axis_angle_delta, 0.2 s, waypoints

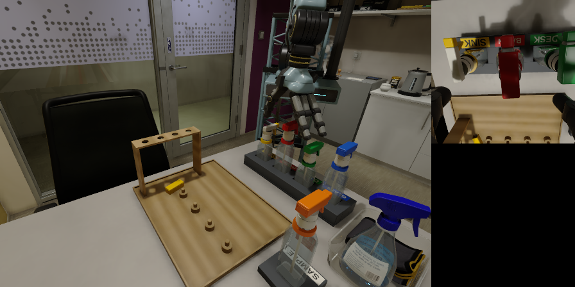R 607 11 237, -1 -7 -100, 67 74 -6, 140, tips 0 -83 176, 30 124 157, 0 80 178, -30 121 160. Base. Camera 1329 19 508, -84 -29 -47, -33 94 2

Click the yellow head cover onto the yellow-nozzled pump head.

position: 2.0 -2.9 -1.5; rotation: -0.21 -0.30 -0.93 7.0; gripper: 12.3; thumb: 0.0 0.9 0.0; index: 0.0 0.1 0.0; middle: 0.0 -1.1 0.0; ring: 0.0 0.3 -0.3
base: 0.0 0.0 0.0
